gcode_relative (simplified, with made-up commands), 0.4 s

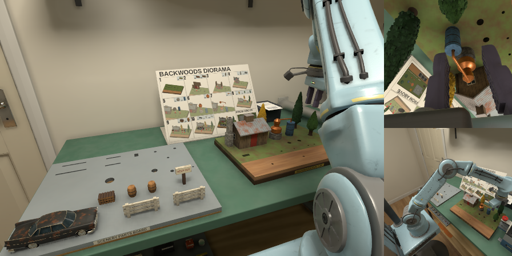R 527 -364 158, 3 6 -100, -97 22 -2, 31. Base. Camera -37 245 370, 88 -26 -39, -29 -96 -3

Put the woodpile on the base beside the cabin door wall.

G91 G1 X-14.2 Y91.4 Z-2.2 A0.8 B0.2 C1.6 S31.3
